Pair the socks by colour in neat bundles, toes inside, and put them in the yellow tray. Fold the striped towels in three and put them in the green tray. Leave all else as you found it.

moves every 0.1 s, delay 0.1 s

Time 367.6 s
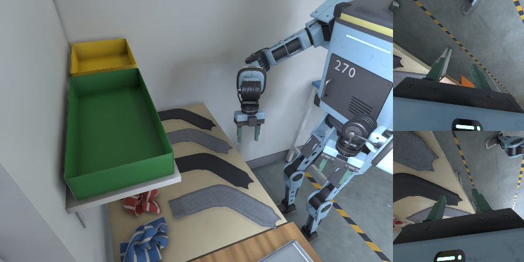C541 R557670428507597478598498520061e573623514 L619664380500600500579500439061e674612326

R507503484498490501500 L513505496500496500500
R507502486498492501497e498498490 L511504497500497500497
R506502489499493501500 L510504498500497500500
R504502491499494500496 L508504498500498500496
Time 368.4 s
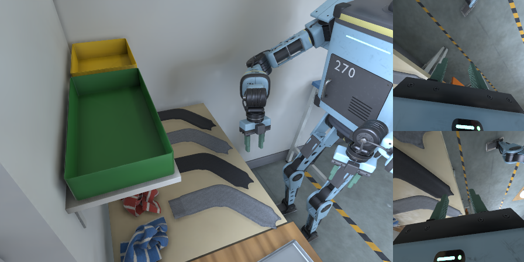C541 R561672420510597476593500537050e573623508 L626667378500600500584500445050e682611324

R500500500
hold
hold
B503500500
B512499500
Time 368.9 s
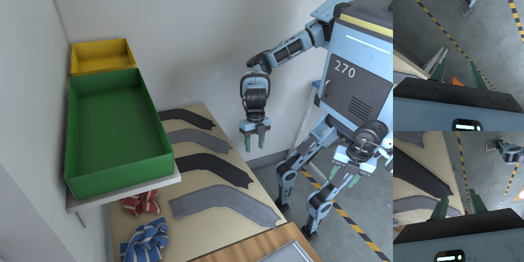C541 R561672420509597476593500537050e573623508 L626667378500600500584500445050e681611324

B525498500
B537497501
B547497501
B554496501
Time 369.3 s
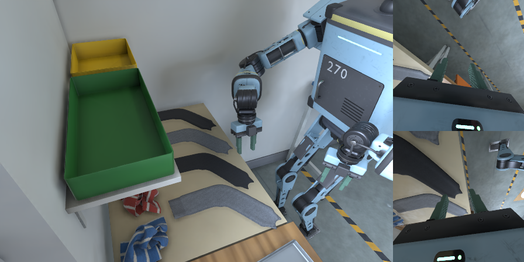C541 R547672415509597476593500537050e559623503 L612667374500600500584500445050e667611319

B559496500
B562496500
B563496501
B560496501
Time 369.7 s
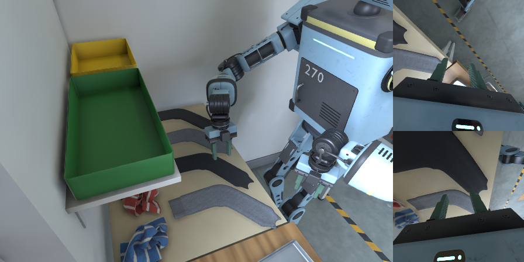C541 R520672407510597476593500537050e533623495 L586667365500600500584500445050e642611311

B555496501
B549496501
B541497501
B530498500
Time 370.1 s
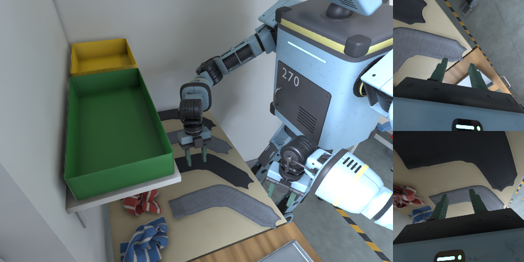C541 R499672399510597476593500538050e511623487 L564667358500600500584500446050e621611304

B518499500
hold
hold
hold
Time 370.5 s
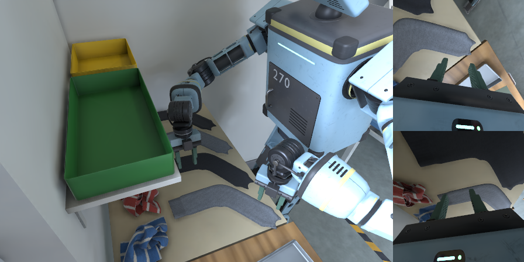C541 R495672398510597476593500538050e507623486 L560667357500600500584500446050e616611303

hold
hold
hold
hold
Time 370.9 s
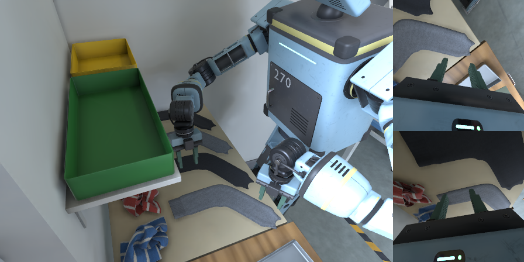C541 R495672398510597476593500538050e507623486 L560667357500600500584500446050e617611303

hold
Re504506498
Re511515496
Re515521493
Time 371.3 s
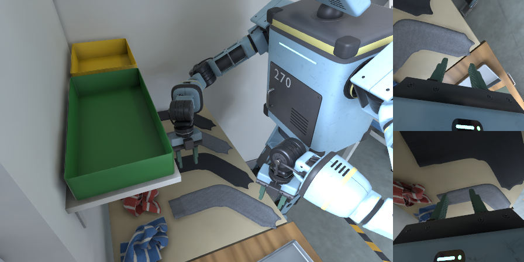C541 R495672398510597476593500538050e509626485 L560667357500600500584500446050e617611303

Re517521492
Re518520490
R500500500e518518489
Re519518488
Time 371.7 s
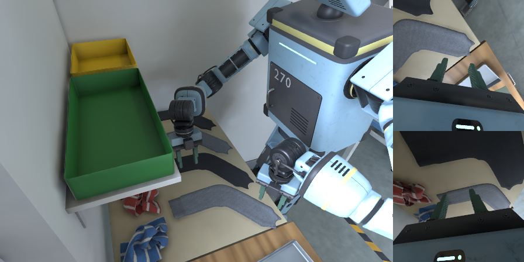C541 R495672398510597476593500538050e517635481 L560667357500600500584500446050e616611303

Re520516487
R500500500e517512488
Re509507493
R500501501
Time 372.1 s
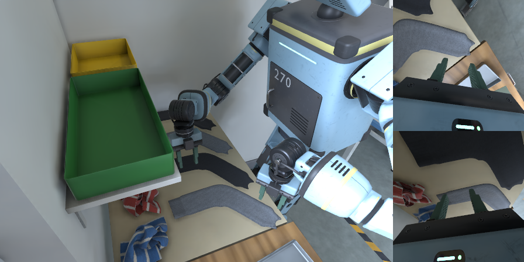C541 R495672398510597476593500538050e524640477 L560667357500600500584500446050e616611303

hold
hold
hold
R498501504501500500500 L497500509
